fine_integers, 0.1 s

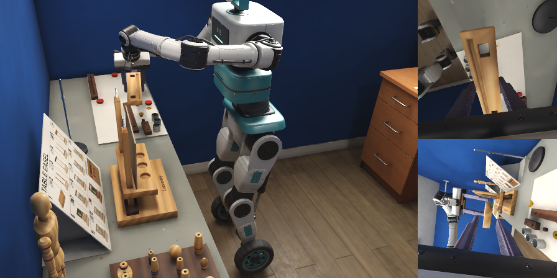R 466 -196 1017, 14 99 -1, 0 -1 -100, 42. L 493 -13 1025, -4 -34 -94, 99 -13 0, 55. Base. Camera 661 1472 1728, -26 -80 -54, -95 30 3
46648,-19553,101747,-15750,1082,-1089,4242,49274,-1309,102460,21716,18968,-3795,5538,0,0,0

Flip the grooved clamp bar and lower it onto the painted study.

47020,-17616,101747,-15749,1076,-1087,4242,49279,-1290,102545,21706,18958,-3808,4549,0,-1,-1
